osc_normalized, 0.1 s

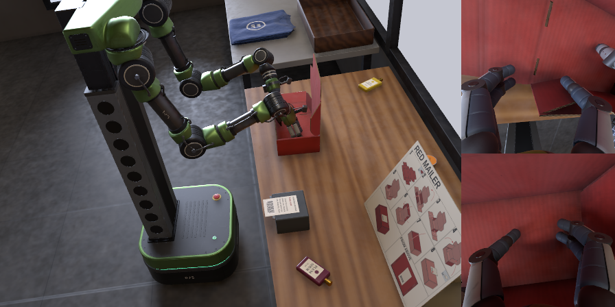R 600 -58 22, 39 -6 -92, -3 -100 6, 58, tips 0 -38 146, 12 38 146, -12 37 147. L 527 99 41, 16 -19 -97, 15 -97 21, 73, tips 0 46 145, 12 -44 147, -12 -45 147. Base. Camera 518 -1466 1235, -11 74 -67, 99 2 -15

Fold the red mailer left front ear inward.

[0.000, 0.000, 0.000, 0.000, 0.000, 0.000, -0.17, 0.000, -0.007, -0.006, 0.000, 0.000, 0.000, 0.000, 0.000, 0.000, 0.000, 0.000, 0.000, 0.000, 0.000, 0.000, -0.15, 0.000, 0.000, 0.000, 0.000, 0.000, 0.000, 0.000, 0.000, 0.000, 0.000, 0.000, 0.000]
